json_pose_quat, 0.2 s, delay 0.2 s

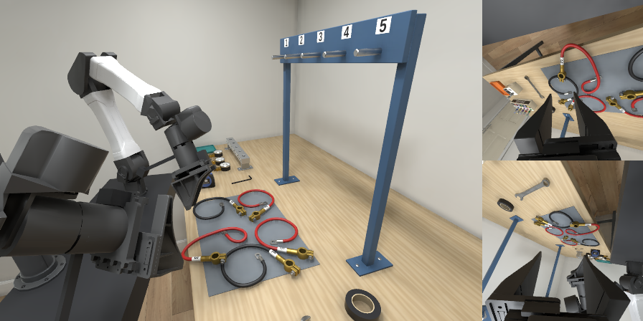R 242 -117 201, 48 61 -63, -85 49 -17, 75. L 258 124 147, 31 -39 -87, 16 92 -36, 39. Camera 361 -406 482, 7 92 -40, 99 -10 -6
{"right": {"position": [0.242, -0.117, 0.201], "rotation": [0.406, -0.482, 0.763, 0.144], "gripper": 0.075}, "left": {"position": [0.258, 0.124, 0.147], "rotation": [0.168, 0.048, 0.965, -0.195], "gripper": 0.039}}

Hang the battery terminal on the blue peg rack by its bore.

{"left": {"position": [0.270, 0.084, 0.100], "rotation": [0.092, 0.081, 0.986, -0.114], "gripper": 0.034}}
